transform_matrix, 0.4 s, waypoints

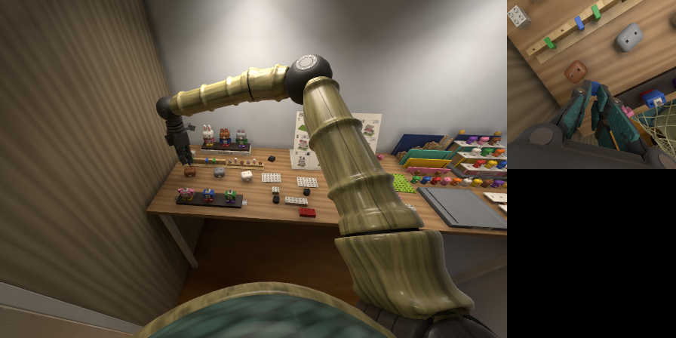R 803 100 903, 1 1 -100, -92 -40 -1, 12. Base. Head -16 41. Camera 131 -24 1375, 72 -21 -66, -28 -96 0
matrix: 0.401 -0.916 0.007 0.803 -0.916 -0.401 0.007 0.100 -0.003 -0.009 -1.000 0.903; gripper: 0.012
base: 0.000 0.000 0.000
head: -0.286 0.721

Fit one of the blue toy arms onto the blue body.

matrix: -0.213 -0.977 0.011 0.703 -0.976 0.214 0.030 0.073 -0.031 -0.005 -0.999 0.887; gripper: 0.000
head: -0.283 0.721
